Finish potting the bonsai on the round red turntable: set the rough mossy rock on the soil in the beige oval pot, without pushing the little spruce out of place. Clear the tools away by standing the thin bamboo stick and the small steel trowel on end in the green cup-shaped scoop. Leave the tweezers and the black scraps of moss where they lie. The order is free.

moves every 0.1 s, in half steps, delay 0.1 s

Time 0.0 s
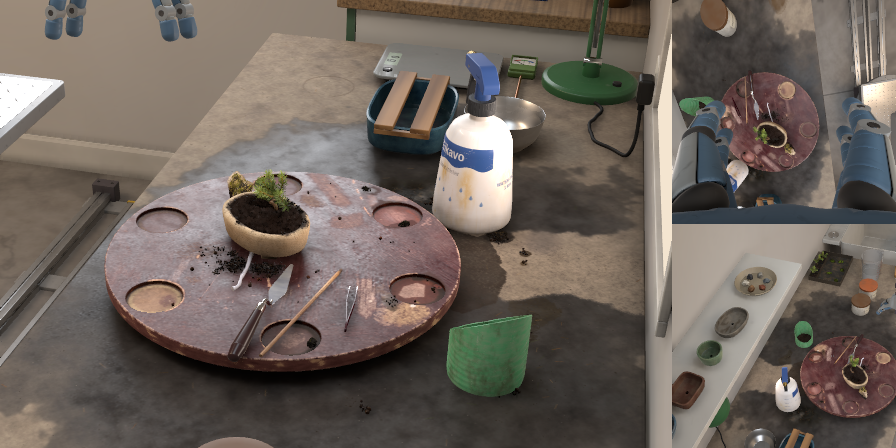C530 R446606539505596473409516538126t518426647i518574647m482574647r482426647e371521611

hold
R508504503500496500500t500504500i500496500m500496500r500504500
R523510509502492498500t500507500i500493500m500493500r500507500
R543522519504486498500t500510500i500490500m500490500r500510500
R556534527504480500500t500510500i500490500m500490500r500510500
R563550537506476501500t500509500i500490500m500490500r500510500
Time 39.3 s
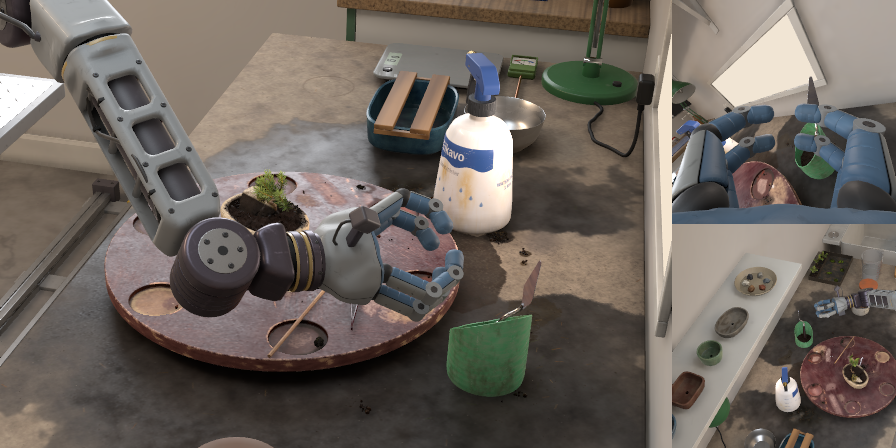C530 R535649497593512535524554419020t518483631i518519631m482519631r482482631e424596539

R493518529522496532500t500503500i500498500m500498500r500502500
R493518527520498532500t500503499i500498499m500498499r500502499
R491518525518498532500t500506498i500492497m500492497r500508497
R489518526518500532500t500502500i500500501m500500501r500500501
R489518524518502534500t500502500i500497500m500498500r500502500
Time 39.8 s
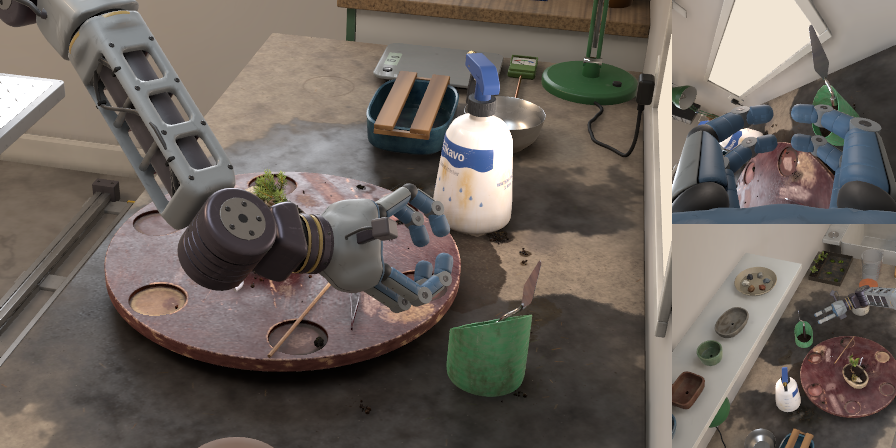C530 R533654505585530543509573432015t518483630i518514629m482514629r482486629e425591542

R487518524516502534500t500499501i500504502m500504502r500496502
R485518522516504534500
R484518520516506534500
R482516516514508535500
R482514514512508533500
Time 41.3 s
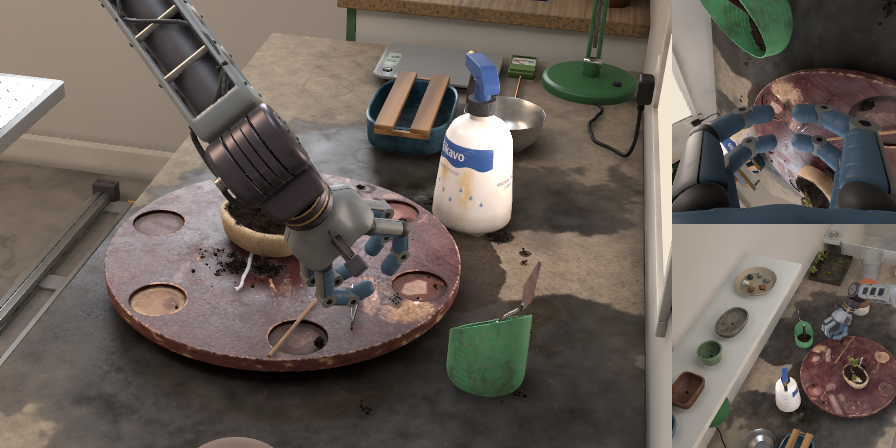C530 R516669516547579540425559472016t518484630i518516631m482516631r482484630e427578551

R471510497500522530500
R471512495498524531500
R473508495495524529500
R473508493493524527500
R473508493493526525500
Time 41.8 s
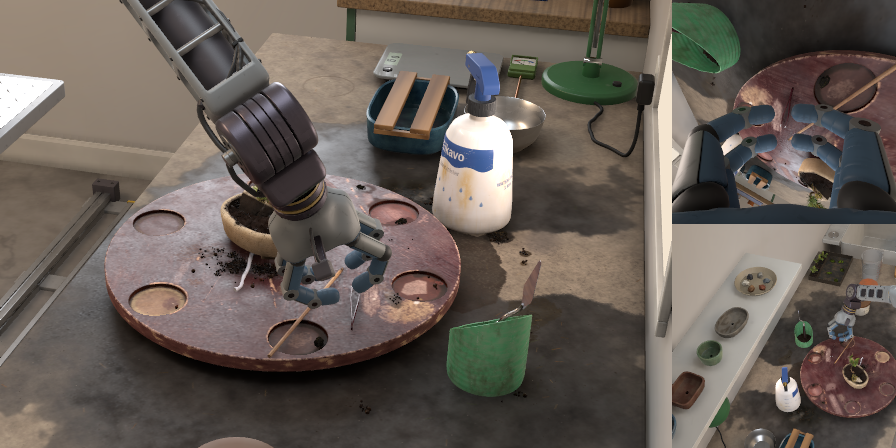C530 R508672515531590531407536490016t518484630i518516631m482516631r482484630e427574555

R473508491493528525500
R472508489491528525500
R472506487489528524500
R472504487489528522500
R472504487486528520500
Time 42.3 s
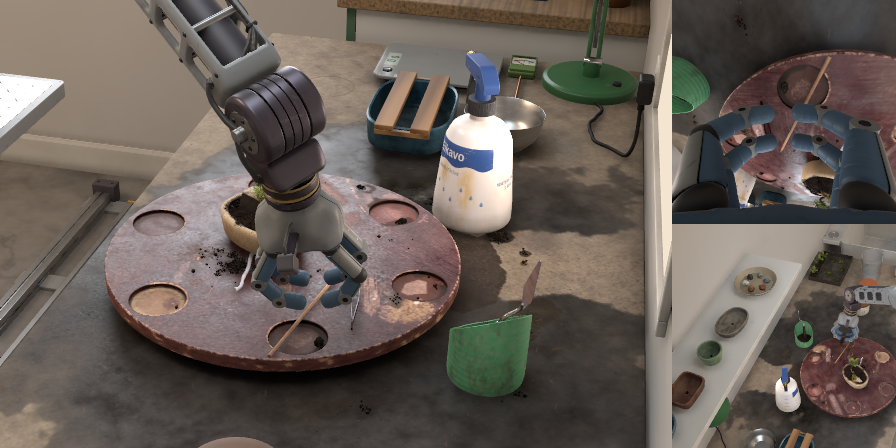C530 R500674513516597518402514513016t518484630i518516631m482516631r482484630e427571558

R474506487486528520500
R478502487486526516500
R480502486486524514500
R485500490489518509500
R491502493493512507500
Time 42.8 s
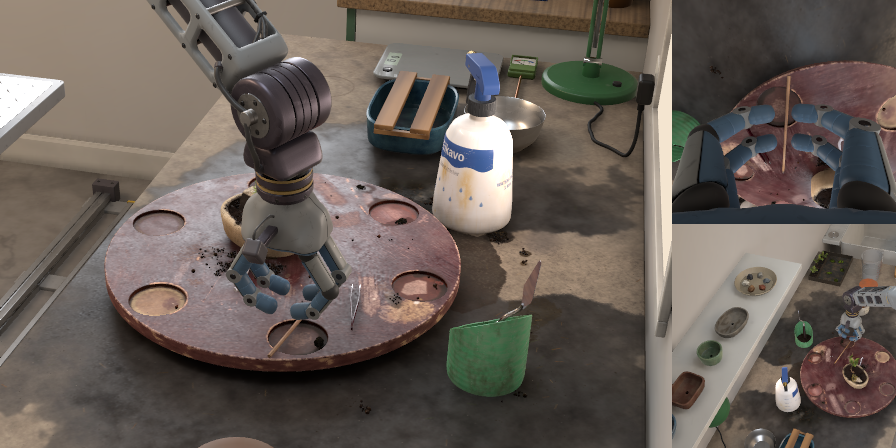C530 R493675508503600503407502537016t518484630i518516631m482516631r482484630e428568561

R496500497
hold
hold
hold
hold
hold
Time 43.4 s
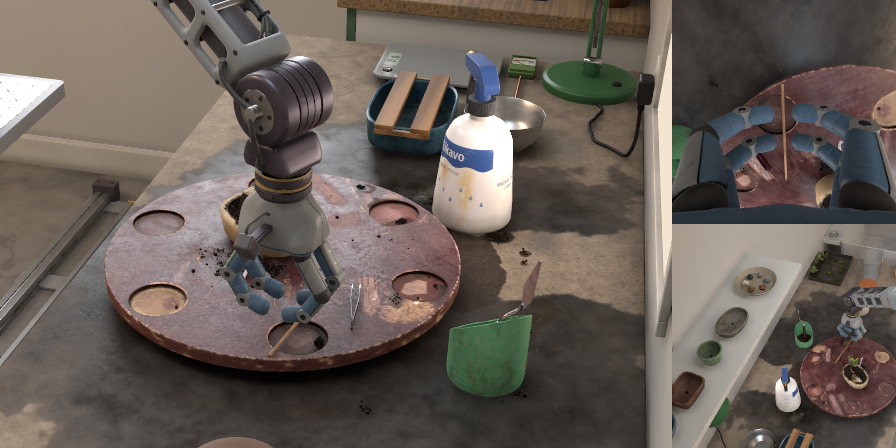C530 R491676507500600500409500542016t518484630i518516631m482516631r482484630e428568561

R500514500
R498526500
R498534500
R500534500500498500500
R500532500
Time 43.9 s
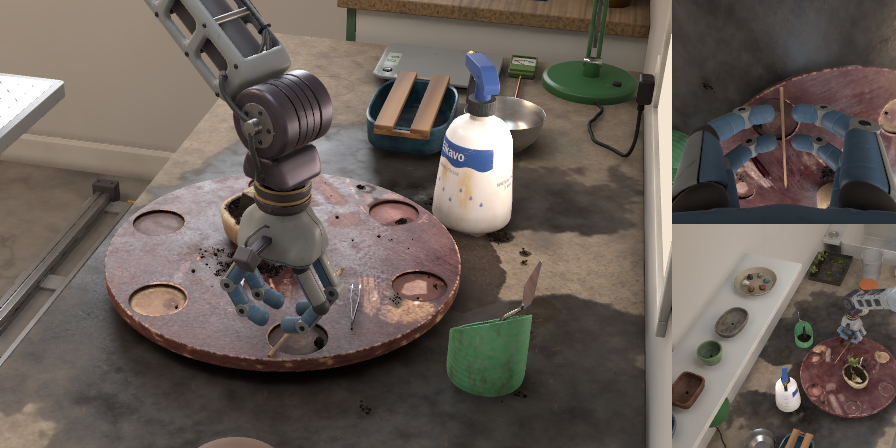C530 R491680507500600500409500541016t518484630i518516631m482516631r482484630e429570560

R500526500
R500520500
R500516500
R500510502
hold
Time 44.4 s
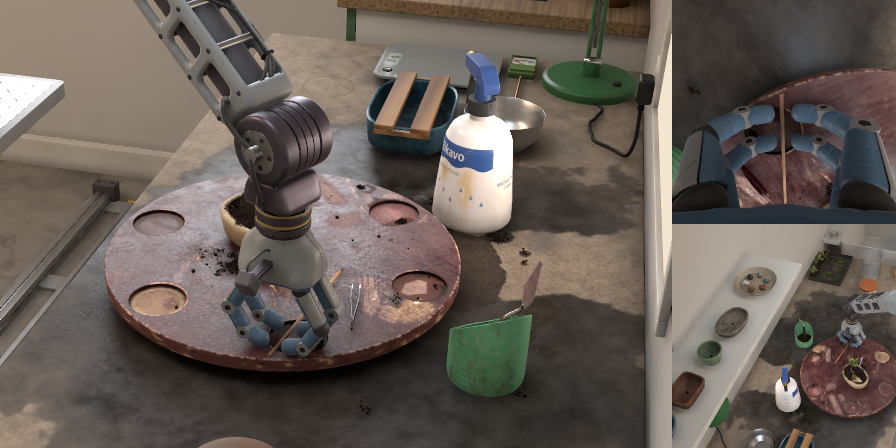C530 R491687507500600500409500541016t518484630i518516631m482516631r482484630e431573559

hold
Rt500502500i500499500m500498500r500502500
Rt500506500i500496500m500495500r500505500
hold
Ri500496500m500495500r500505500
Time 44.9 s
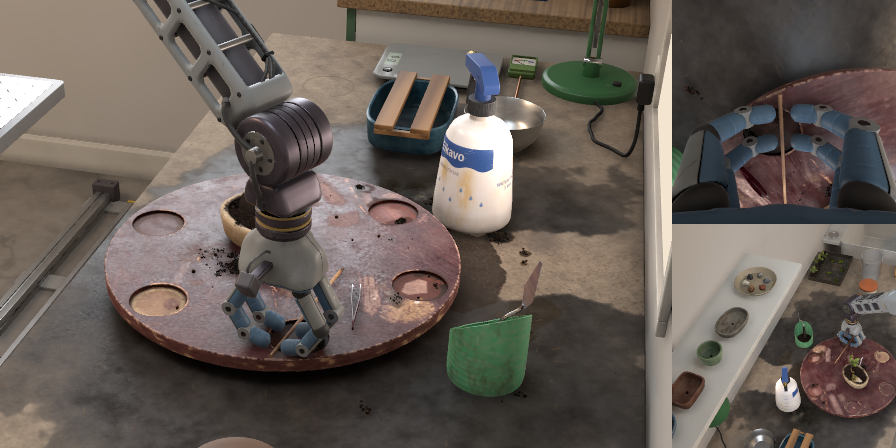C530 R491687508500600500409500541014t518485630i518515630m482515630r482485631e431573559

Rt500503501i500496501m500495500r500505500
Ri500496501m500495500r500505500
Rt500503501i500496501m500495500r500505500
Rt500503501i500496501m500500499r500501500
Rt500504500i500500501m500500499r500500499
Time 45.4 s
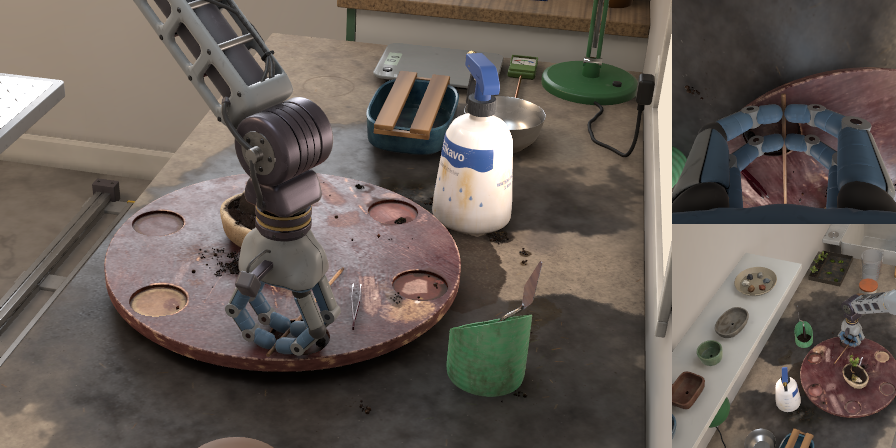C530 R491687508500600500409500541001t518492630i518508630m482508631r482492631e431573559

Rt500501499i500497499m500496498r500504498
Rt500502497i500494496m500493497r500507496
Rr500506497
Ri500495497m500494498
Rt500502499
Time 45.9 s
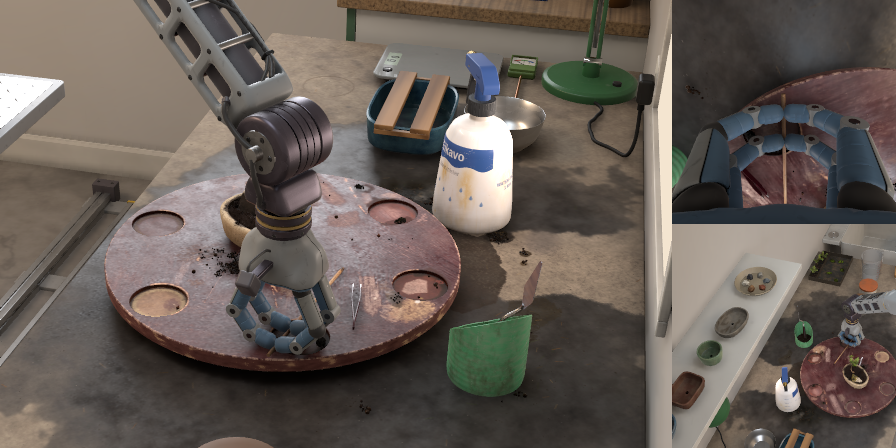C530 R491687508500600500409500541000t518492630i518508630m482507630r482492630e431573559

hold
hold
hold
hold
hold
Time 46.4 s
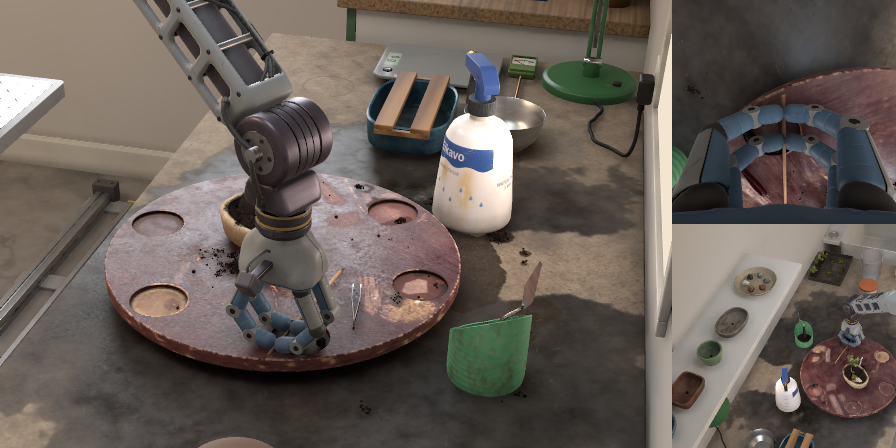C530 R491687508500600500409500541000t518492630i518508630m482507630r482492630e431573559

hold
R498494500
R498482500
R500466500
R500458500t500503498i500494496m500493496r500508495
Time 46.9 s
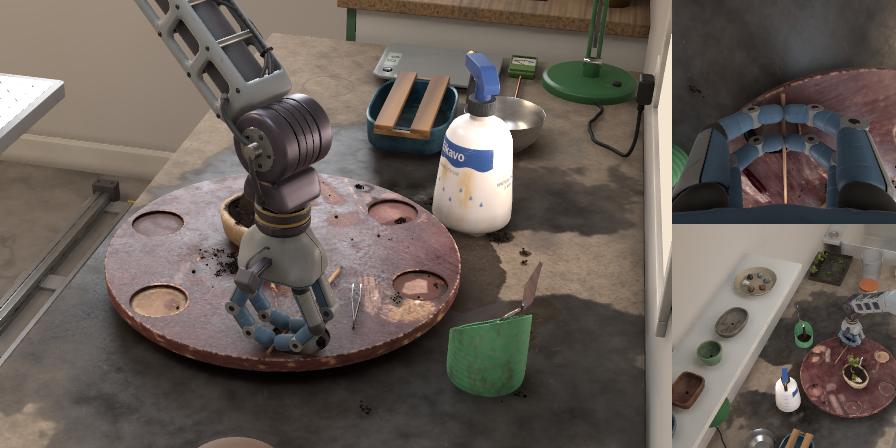C530 R491685508500600500409500541000t518492630i518507630m482507631r482492631e430572559

R500458500
R500468500t500504497i500492495m500492495r500510494
R502480498
hold
R500500500
